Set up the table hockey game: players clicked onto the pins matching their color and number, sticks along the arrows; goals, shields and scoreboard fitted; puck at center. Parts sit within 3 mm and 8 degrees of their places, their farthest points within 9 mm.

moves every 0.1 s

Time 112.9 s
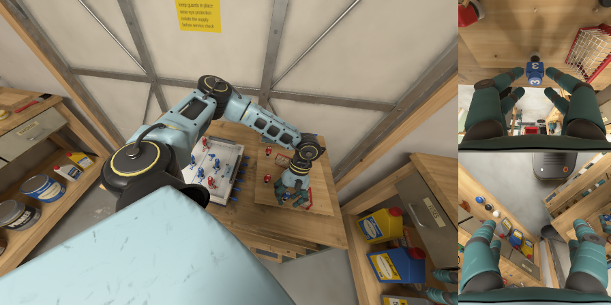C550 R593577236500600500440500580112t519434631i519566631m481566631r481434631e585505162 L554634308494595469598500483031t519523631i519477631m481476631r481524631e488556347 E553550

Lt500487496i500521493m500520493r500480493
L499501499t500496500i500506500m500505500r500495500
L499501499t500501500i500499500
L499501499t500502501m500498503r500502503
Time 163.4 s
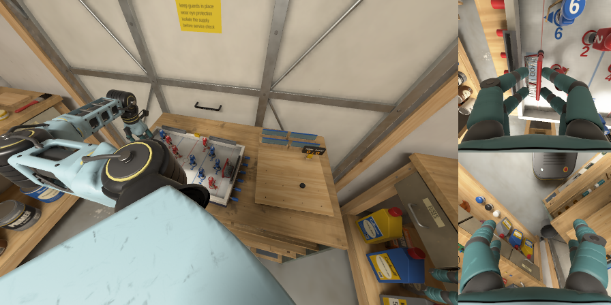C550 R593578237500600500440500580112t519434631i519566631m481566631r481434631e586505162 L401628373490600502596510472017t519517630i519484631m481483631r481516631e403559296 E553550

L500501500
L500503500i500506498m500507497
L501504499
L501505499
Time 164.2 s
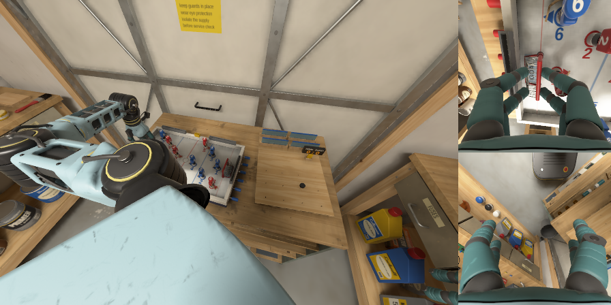C550 R593578237500600500440500580112t519434631i519566631m481566631r481434631e586505162 L401631373490600502596510472016t519516630i519484631m481484631r481515631e404559297 E553550

L500501499
hold
hold
L500499499
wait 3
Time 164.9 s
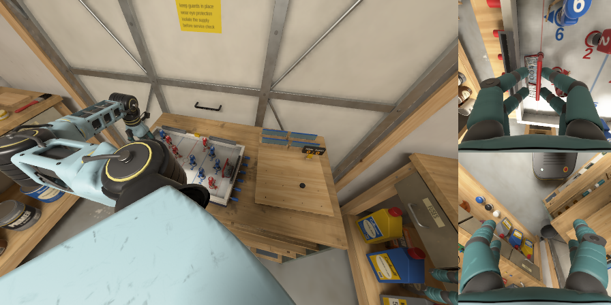C550 R593578237500600500440500580112t519434631i519566631m481566631r481434631e586505162 L401631373490600502596510472016t519516630i519484631m481484631r481515631e404559297 E553550

Lt500497499m500506498r500495498
Lt500499499i500502499m500503499r500498499
Lt500501500i500499500m500499500r500501500
Lt500503500i500497500m500497500r500503500
Lt500504500i500496500m500496500r500503500
Lt500503500i500497500r500503500
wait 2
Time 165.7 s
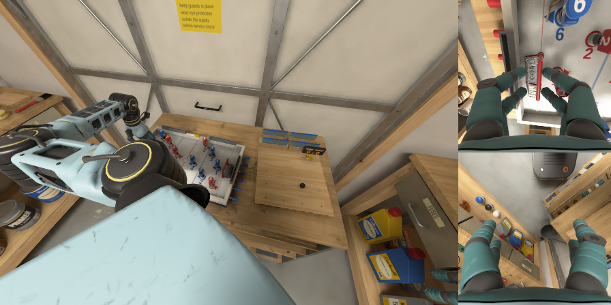C550 R593578237500600500440500580112t519434631i519566631m481566631r481434631e586505162 L401631373491600502596510473023t519519630i519480631m481479631r481519631e404559297 E553550

Lt500502501
L502491499
L503481499500499500500t500503501
L514468500500496500500t500501500i500499500r500501500
L529459501501491499500r500502500e499490500
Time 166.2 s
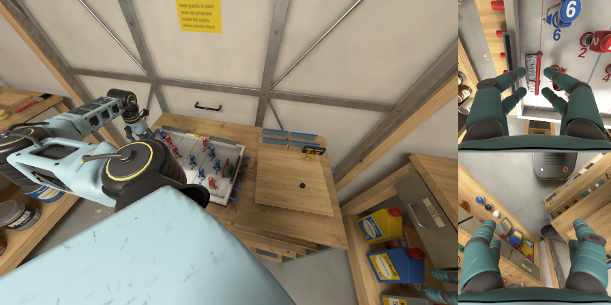C550 R593578237500600500440500580112t519434631i519566631m481566631r481434631e586505162 L402626373491600502596510474025t519521631i519480631m481479631r481519631e403557296 E553550

L548461502501485499500e501493506
L563470504501481499500t500501500m500499500e504499515
L573482505501478498500e507501523
L577492506501476498500e510501530
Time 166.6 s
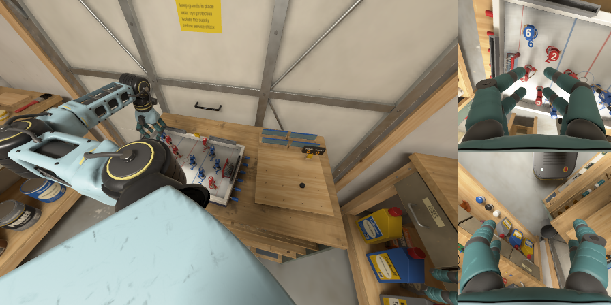C550 R593578237500600500440500580112t519434631i519566631m481566631r481434631e586505163 L421615375491600502599509494026t519521631i519479631m481479631r481521631e404556301 E553550

L578498505501476497500e513501534
L578502505501476497500e516501537
L577504504502476497500e520503539
L577505504502476498500
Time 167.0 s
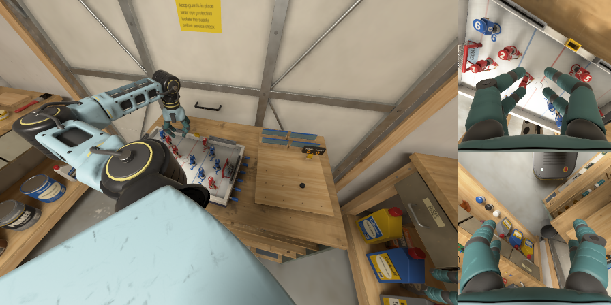C550 R593578237500600500440500580112t519434631i519566631m481566631r481434631e586505162 L448615377493600501597507522027t519522631i519479631m481478631r481521631e409556313 E553550

L577506504501476498500
L577506505501476497500
L577506505501476497500
L577506505501476497500
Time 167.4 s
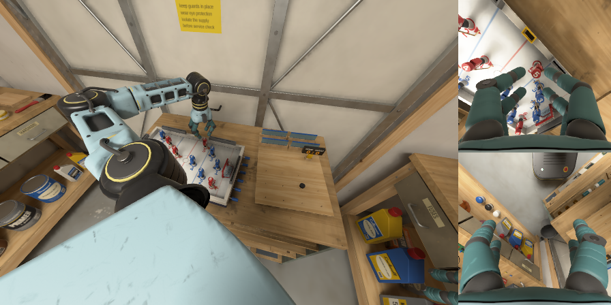C550 R593578237500600500440500580112t519434631i519566631m481566631r481434631e586505162 L474617379494600501587505548027t519522631i519479631m481478631r481521631e420554328 E553550

L577507504501476498500
L577508504501476498500
L577508504501476498500
L577508505501475497500
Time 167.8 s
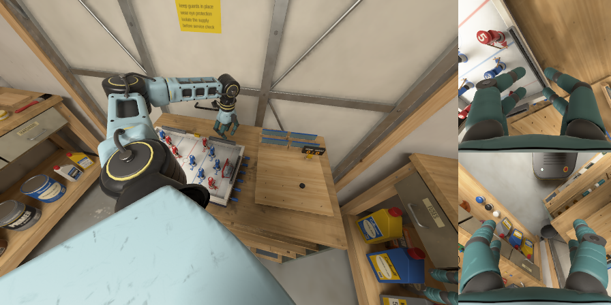C550 R593578236500600500440500580112t519434631i519566631m481566631r481434631e586505162 L497620381495600500573504568027t519522631i519479631m481478631r481521631e438552342 E553550

Re500501501 L577508505501476497500e566495523
L577509505502476497500
L576509506502476498500
L576509505501476498500
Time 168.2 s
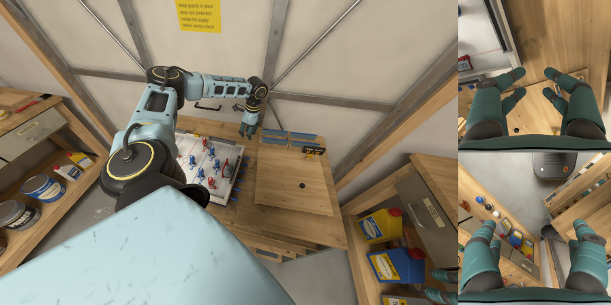C550 R593578236500600500440500580112t519434631i519566631m481566631r481434631e585505162 L523623383497600499551502586027t519522631i519479631m481478631r481521631e462550349 E553550

L575510505501476497500
L572511505501477497500
L560512504501481498500
L545511503501486498500
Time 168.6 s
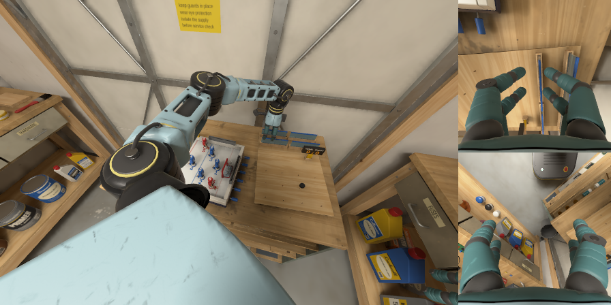C550 R593578236500600500440500580112t519434631i519566631m481566631r481434631e585505162 L550627385499600499523501597027t519522631i519479631m481478631r481521631e487554347 E553550

L526507501501492499500
L511503501
L502501501501498499500
hold
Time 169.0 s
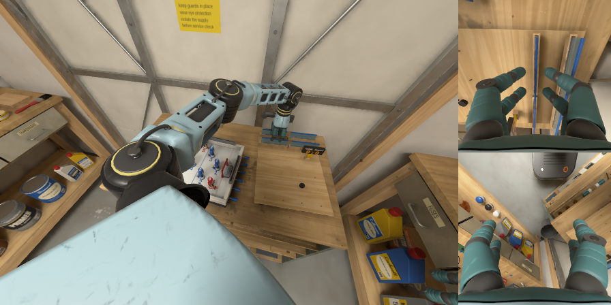C550 R592578236500600500440500580112t519434631i519566631m481566631r481434631e585505162 L557629386500600499515501599027t519522631i519479631m481478631r481521631e496557344 E553550

hold
hold
hold
hold
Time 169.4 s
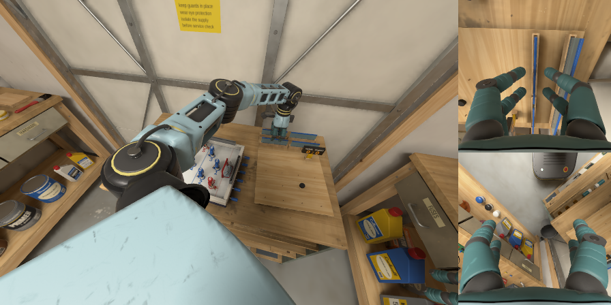C550 R593578236500600500440500580112t519434631i519566631m481566631r481434631e585505162 L558629386500600500515500599027t519522631i519479631m481478631r481521631e496557344 E553550

L498499498
hold
hold
L498499499
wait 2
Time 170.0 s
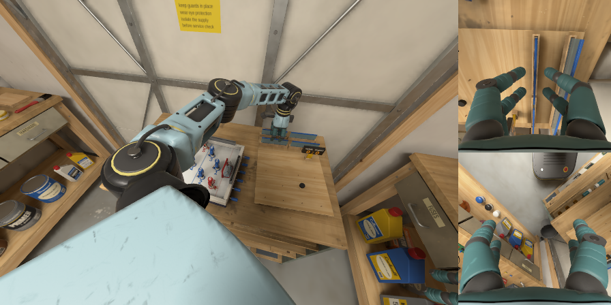C550 R593578236500600500440500580112t519434631i519566631m481566631r481434631e585505162 L557629386500600500515500599027t519522631i519479631m481478631r481521631e495557344 E553550

hold
L500509499501501500500
L501518499501502500500
L501521498
L501517498
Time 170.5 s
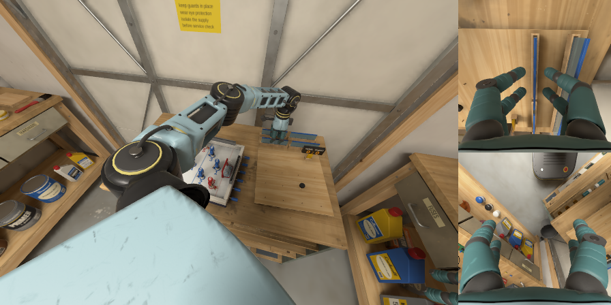C550 R593578236500600500440500580112t519434631i519566631m481566631r481434631e585505162 L558634386500600500516500599027t519522631i519479631m481478631r481521631e497559343 E553550

L500509499500501500500
hold
hold
hold
Lt500496500i500505500m500504500r500496500
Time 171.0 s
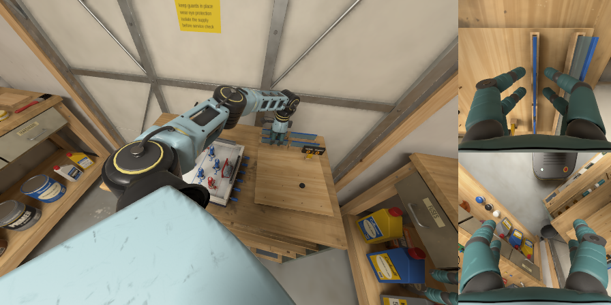C550 R593578236500600500440500580112t519434631i519566631m481566631r481434631e585505162 L558637386500600500517500598027t519522631i519479631m481478631r481521631e498561342 E553550

hold
Lm500504500r500496500
Lt500496500i500505500m500504500r500496500
Lt500496500i500505500m500504500r500496500
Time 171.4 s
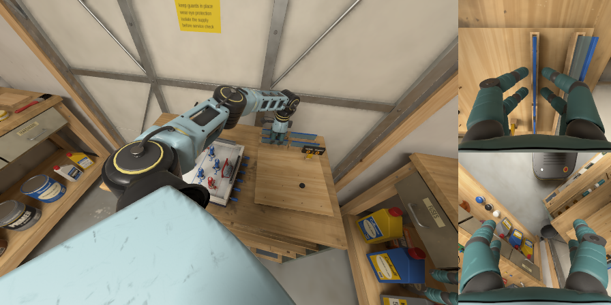C550 R593578236500600500440500580112t519434631i519566631m481566631r481434631e585505162 L558637386500600500517500598017t519517631i519484631m481482631r481517631e498561342 E553550

Lm500504500r500496500
Lt500496500i500505500m500504500r500496500
Lt500496500i500505500m500504500r500496500
Lm500504500r500496500
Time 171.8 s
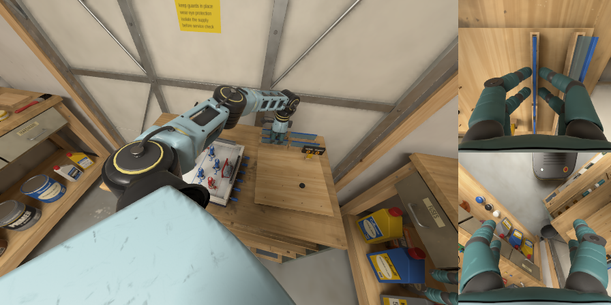C550 R593578236500600500440500580112t519434631i519566631m481566631r481434631e585505162 L558637386500600500517500598009t519513631i519488631m481486631r481513631e498561342 E553550

Lt500496500i500505500m500504500r500496500
Lt500496500i500505500m500504500r500496500
Lt500496500m500504500r500496500
Lt500501500i500500499m500504500r500501500
